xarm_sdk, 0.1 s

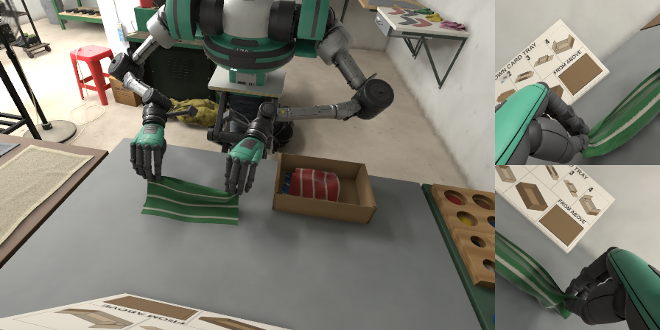R 538 -146 861, 49 11 -86, 84 21 50, 0, tips 15 39 125, 22 53 126, 4 53 126, -13 47 121, -28 49 109. L 542 55 863, 50 -12 -86, -84 19 -51, 0, tips 14 -37 124, 20 -49 125, 4 -50 126, -12 -47 122, -28 -49 109. Base. Camera 1024 159 1357, -76 -10 -65, -17 98 5
right.set_servo_cartesian([538.4, -145.7, 860.6, 149.9, 0.7, 103.4])
right.set_gripper_position(0)
right.move_thumb(15.1, 38.5, 125.1)
right.move_index(22.2, 52.8, 126.3)
right.move_middle(3.8, 53.3, 126.3)
right.move_ring(-12.6, 47.1, 121.2)
right.move_little(-28.0, 49.2, 109.3)
left.set_servo_cartesian([541.7, 54.7, 862.8, -149.2, -0.4, -103.1])
left.set_gripper_position(0)
left.move_thumb(13.7, -37.4, 124.3)
left.move_index(20.5, -48.8, 125.1)
left.move_middle(4.4, -50.4, 125.9)
left.move_ring(-12.4, -47.2, 121.7)
left.move_little(-28.0, -49.1, 109.3)
base.move(0.0, 0.0, 0.0)

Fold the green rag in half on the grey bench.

right.set_servo_cartesian([530.7, -145.8, 852.5, 149.3, 0.7, 103.4])
right.move_thumb(16.1, 56.8, 118.4)
right.move_index(20.5, 42.1, 122.3)
right.move_middle(4.3, 47.2, 123.1)
right.move_ring(-12.5, 47.3, 121.6)
right.move_little(-27.8, 49.9, 109.3)
left.set_servo_cartesian([533.2, 54.7, 854.5, -148.5, -0.3, -103.1])
left.move_thumb(16.6, -52.3, 118.9)
left.move_index(20.1, -40.9, 122.3)
left.move_middle(4.8, -46.4, 123.4)
left.move_ring(-12.4, -47.4, 121.7)
left.move_little(-27.9, -49.3, 109.3)
